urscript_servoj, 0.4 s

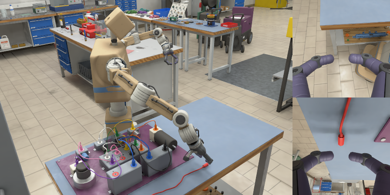R joints 90 70 -124 49 -34 40 -30, 432 -619 45, 43 26 -87, -51 86 0, 26, tips 0 -22 130, 0 21 131. L joints 75 67 -59 86 -73 27 141, 454 339 206, 28 -66 -69, -89 -44 6, 26, tips 0 21 130, 0 -21 131. Torso joints 497. Base. Camera 93 -1631 906, 6 90 -44, 100 -9 -4
servoj([1.5731, 1.2136, -2.1655, 0.8615, -0.5915, 0.7068, -0.5250]) # right
rq_move(203) # right
set_thumb([0.000, -0.022, 0.130]) # right
set_index([0.000, 0.021, 0.131]) # right
servoj([1.3069, 1.1734, -1.0258, 1.4926, -1.2824, 0.4706, 2.4640]) # left
rq_move(203) # left
set_thumb([0.000, 0.021, 0.130]) # left
set_index([0.000, -0.021, 0.131]) # left
set_torso([0.497])
set_base([0.000, 0.000, 0.0000])

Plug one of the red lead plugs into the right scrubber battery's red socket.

servoj([1.5123, 1.1830, -2.1459, 0.8239, -0.5464, 0.7191, -0.4988]) # right
rq_move(201) # right
set_thumb([0.000, -0.022, 0.131]) # right
servoj([1.3073, 1.1727, -1.0260, 1.4917, -1.2825, 0.4705, 2.4636]) # left
rq_move(204) # left
set_thumb([0.000, 0.022, 0.130]) # left
set_index([0.000, -0.021, 0.130]) # left
